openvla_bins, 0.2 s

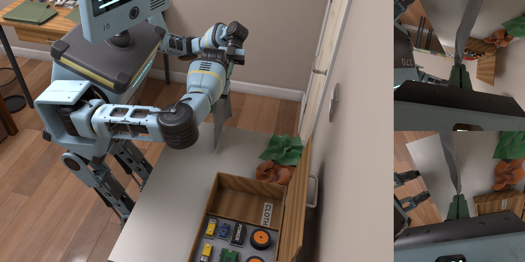R 56 -78 1300, 2 72 69, 96 19 -22, 2. L 117 -214 1444, -24 93 -27, 96 18 -22, 2. Base. Camera 1096, -2 -73 -69

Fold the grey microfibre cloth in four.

124 128 129 128 128 128 0 124 127 130 117 126 131 0 128 128 128
